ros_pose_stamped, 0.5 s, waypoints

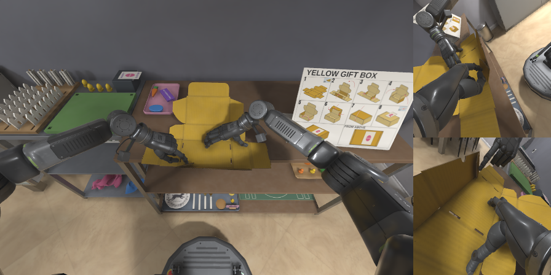R 505 -79 816, 1 2 -100, -4 100 2, 96, tips 16 -37 105, 21 130 107, 4 132 107, -13 131 104, -31 124 85. L 412 143 858, 0 0 -100, -9 100 0, 0, tips 32 -78 95, 28 -111 121, 5 -40 64, -10 -38 59, -22 -37 55. Base. Head 0 49. Camera 82 1 1395, 64 0 -77, 1 -100 0
right_pose: {position: {x: 0.5045, y: -0.0793, z: 0.8162}, orientation: {x: -0.019, y: 1.000, z: 0.010, w: 0.003}}
right_gripper: {position: 0.0960}
right_thumb: {thumb_x: 0.0157, thumb_y: -0.0371, thumb_z: 0.1051}
right_index: {index_x: 0.0208, index_y: 0.1300, index_z: 0.1067}
right_middle: {middle_x: 0.0035, middle_y: 0.1319, middle_z: 0.1070}
right_ring: {ring_x: -0.0127, ring_y: 0.1307, ring_z: 0.1044}
right_little: {little_x: -0.0306, little_y: 0.1241, little_z: 0.0846}
left_pose: {position: {x: 0.4117, y: 0.1430, z: 0.8580}, orientation: {x: 0.047, y: -0.999, z: 0.002, w: 0.002}}
left_gripper: {position: 0.0000}
left_thumb: {thumb_x: 0.0324, thumb_y: -0.0783, thumb_z: 0.0948}
left_index: {index_x: 0.0277, index_y: -0.1107, index_z: 0.1207}
left_middle: {middle_x: 0.0054, middle_y: -0.0401, middle_z: 0.0642}
left_ring: {ring_x: -0.0100, ring_y: -0.0375, ring_z: 0.0590}
left_little: {little_x: -0.0222, little_y: -0.0375, little_z: 0.0546}
base: {forward: 0.0000, left: 0.0000, turn_left: 0.000}
head: {pan: 0.006, tilt: 0.854}

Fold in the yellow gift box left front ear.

right_pose: {position: {x: 0.5025, y: -0.0811, z: 0.8050}, orientation: {x: -0.021, y: 1.000, z: 0.008, w: -0.002}}
right_thumb: {thumb_x: 0.0132, thumb_y: -0.0306, thumb_z: 0.1101}
right_index: {index_x: 0.0207, index_y: 0.1301, index_z: 0.1067}
right_middle: {middle_x: 0.0039, middle_y: 0.1229, middle_z: 0.1122}
right_ring: {ring_x: -0.0126, ring_y: 0.1310, ring_z: 0.1043}
right_little: {little_x: -0.0309, little_y: 0.1250, little_z: 0.0833}
left_pose: {position: {x: 0.4064, y: 0.1375, z: 0.8532}, orientation: {x: 0.031, y: -1.000, z: 0.002, w: 0.001}}
left_thumb: {thumb_x: 0.0324, thumb_y: -0.0790, thumb_z: 0.0954}
left_index: {index_x: 0.0298, index_y: -0.1125, index_z: 0.1206}
left_middle: {middle_x: 0.0054, middle_y: -0.0402, middle_z: 0.0644}
left_ring: {ring_x: -0.0100, ring_y: -0.0374, ring_z: 0.0593}
left_little: {little_x: -0.0216, little_y: -0.0378, little_z: 0.0547}
head: {pan: 0.004, tilt: 0.852}
